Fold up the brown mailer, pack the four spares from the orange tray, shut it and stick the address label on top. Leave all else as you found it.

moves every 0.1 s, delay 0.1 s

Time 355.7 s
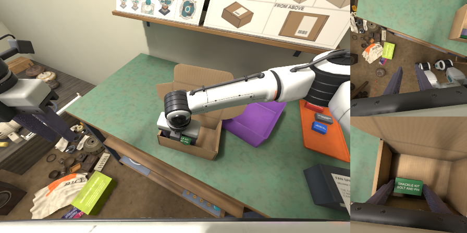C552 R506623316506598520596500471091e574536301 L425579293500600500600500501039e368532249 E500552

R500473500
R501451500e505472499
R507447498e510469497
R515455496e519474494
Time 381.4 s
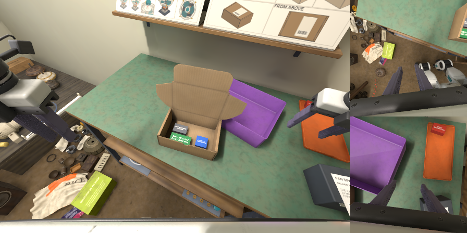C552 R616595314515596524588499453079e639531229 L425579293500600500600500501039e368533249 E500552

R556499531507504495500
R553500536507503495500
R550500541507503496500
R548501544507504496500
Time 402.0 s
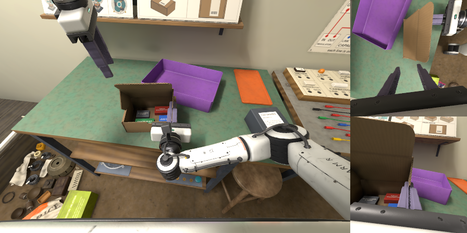C552 R497600346501513599600504498002e569575288 L452561347501599511511511401054e400516287 E500552

L556508497499508503500e538496519
L545506497500502501500e530495513
L522503499
hold
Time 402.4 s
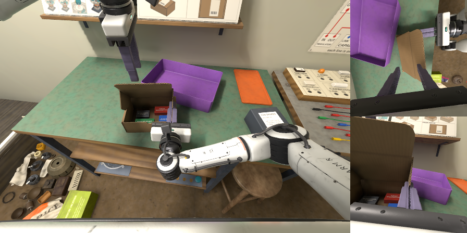C552 R497600346501513599600504499002e569575288 L469564346499599510503510401054e413515294 E500552

hold
hold
hold
L499507493
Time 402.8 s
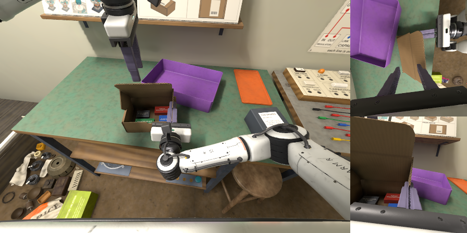C552 R497600346501513599600504498002e569575288 L469564346500599510503510401054e413515293 E500552

L498514485
L499518484
L499521486
L499525490
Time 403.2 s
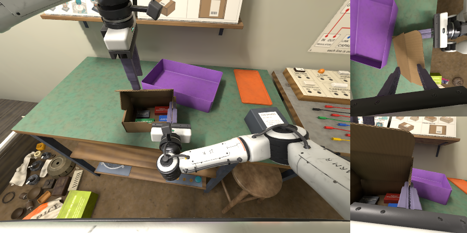C552 R497600346501512599600504499002e569575288 L469571340500599511503511401054e408519292 E500552

L499527495501500501500
L499524500508500501500
L499519504515500501500
L499516507513500500500
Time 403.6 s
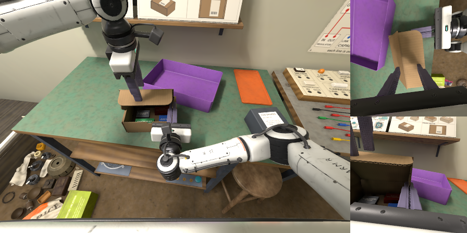C552 R498600346501512599600504498002e569575288 L469580339499597522503522403054e403523290 E500552

L499517510506500500500
L499519513495500500500
L499519515486500500500e518505510
L499515516492500501500e514502507
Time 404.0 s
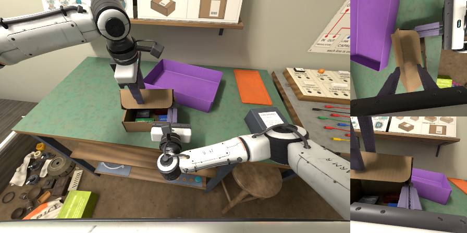C552 R498601346501512599600504498002e569575288 L469587343500599517504517402055e406526292 E500552

L500509516502500501500
L499504515507500500500
L499501512506500500500
L499500497495500500500
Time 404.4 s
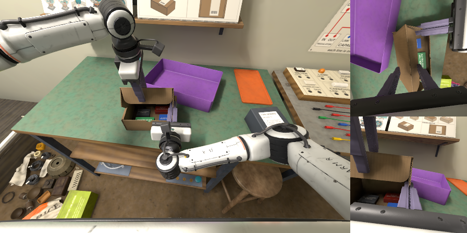C552 R498600347502513599600503497002e569575289 L469588349500598521503521402055e407526293 E500552

L500499484484500500500
L501499487487500500500
L501500495
L501501498500500500497
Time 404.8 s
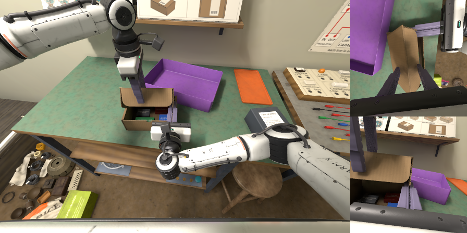C552 R498600347502513599600503497002e569575288 L469588344500600506503506400055e410526294 E500552

L500501499500500500496
L500501500500500500509
hold
hold
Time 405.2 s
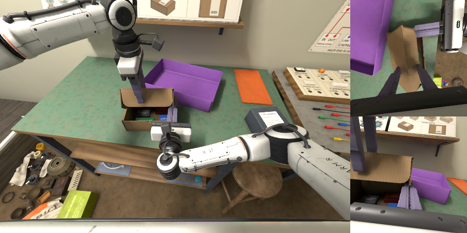C552 R498600346502513599600504498002e569575288 L469587344500600507503507400052e409526294 E500552

hold
hold
hold
R500501500498500500522
hold
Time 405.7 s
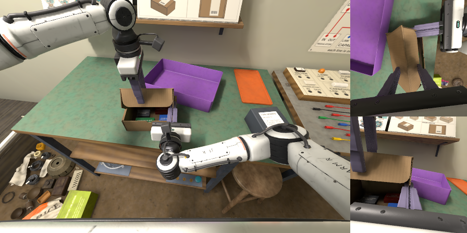C552 R498600347502513599600504498002e569575289 L469588344500600506503506400054e409526294 E500552

R500502500499500501500
hold
hold
hold
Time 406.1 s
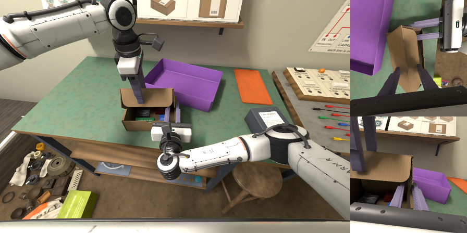C552 R498600346502513599600504498024e569575288 L469587344500600506503506400054e409526294 E500552

R499498495502495500500
R499497485507487500500
R500497478510480501500
R500496476510475502500e542483497
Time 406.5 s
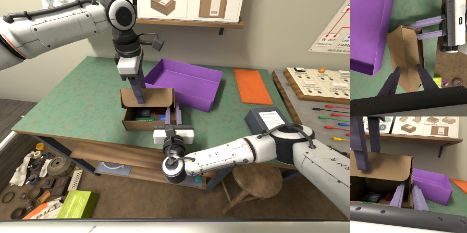C552 R498600342489507599599504511024e579573287 L469587344500600506503506400054e409526294 E500552

R502496475508475502500e543477497 L500505499504500500500
R506497473504477502500e542477494 L500510497511501501500
R516498477500484501500e540479491 L500514495516502501500
R532498488497496499500e540486483 L500516494518501500500
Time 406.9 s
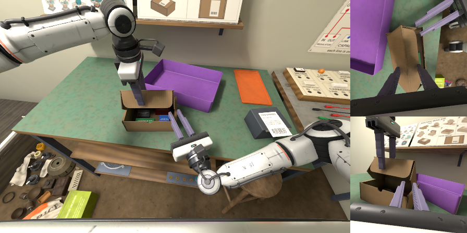C552 R500599330455498589589505545024e598564285 L469590343499598517502517402054e404528291 E500552

R531499497496502498500e533494480 L500516493518500500500
R516500500 L500516493516500500500
L500516494515500500500
L499516495515500500500
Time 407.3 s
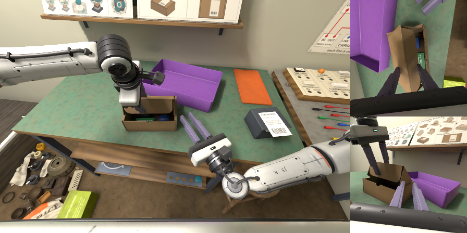C552 R510598329454502589589505545024e607562280 L469596340499590543501543410055e398531288 E500552

L500512496511500500500
L500506498505500500500
hold
L500501500
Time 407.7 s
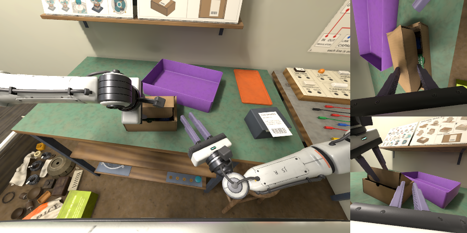C552 R510598329455502589589505545024e606562280 L469600338499583556501556417055e397534287 E500552

hold
R514500502503500492506 L500502499494500500505
R539498504507500478500e535481477 L499504496485500500500
R556496507510500469500e549475460 L499505494480500500500
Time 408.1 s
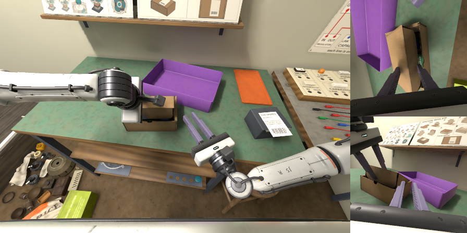C552 R518598329455504589589488545024e614558276 L469601337499588547501547412061e398533287 E500552

R560495509512500467500e546472455 L500505495478499500500
R560496506512499467500e539471452 L500505496477499500500
R561499500511500467500e534474447 L500505497479500499500
R561500492511500469500e528477442 L500506497482500499500
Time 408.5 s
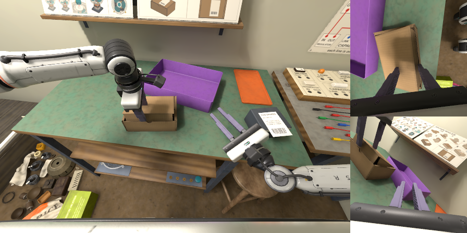C552 R545596332458510590569439539024e632546254 L469602336500599517502517401060e402532290 E500552

R560501485510500472500 L500507497486500500500
R559503478509500474500 L500509498490500500500
R557504472508501476500 L500511499494500500500
R554504467508501478500 L500509499497500500500
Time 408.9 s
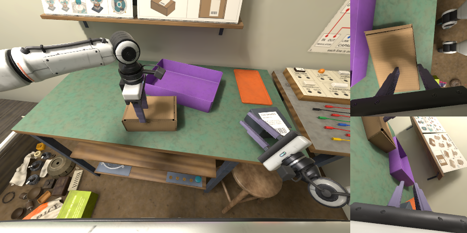C552 R571597322463513592538412528030e639536228 L469606335500600501502501400060e407534293 E500552

R550504464508500479500
R550504465507500479500 L500495500
R554504471508500478500 L500480500
R543503481507500482500 L501476500
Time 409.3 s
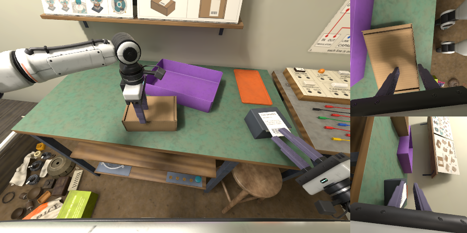C552 R595599308468514594506402517030e638526211 L469603335500600500502500400060e407533293 E500552

R520501492503500492500 L501487500
R504500499
R499500501500500500500
hold
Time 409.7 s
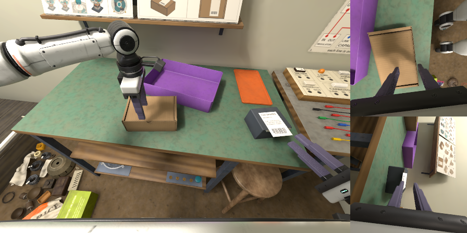C552 R600600306469514594498401514030e638525209 L469600335500600500502500400060e407532293 E500552

R499504504 L504494507500500500460
R499512510 L510484520500500500460e517489507
R499516516 L514476529500500500460
R499514518 L515474532
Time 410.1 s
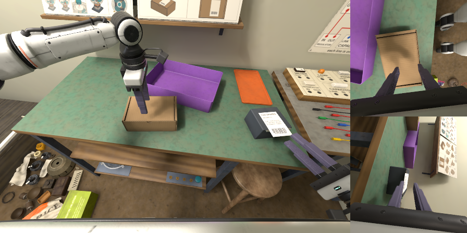C552 R599604310468513594499401514030e639529215 L473593342500600499502499400056e414528296 E500552

R498509517 L515474532501500500460
R498504515 L515474531501499500465
R499502510 L511481524
L505491511
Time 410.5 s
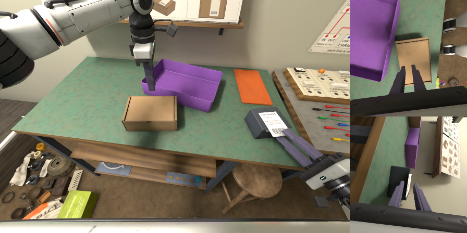C552 R599607316469513594499401514030e639532221 L479583355500600499503499400014e429523299 E500552

hold
hold
R500500500
hold
